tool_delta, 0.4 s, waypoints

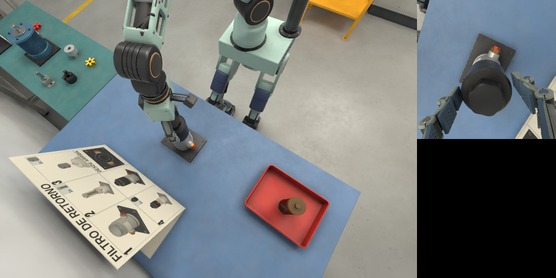R -152 560 260, 0 100 0, 7 0 -100, 85. Camera 721, -7 93 35, 100 8 0

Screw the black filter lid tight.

R500500500500501393500
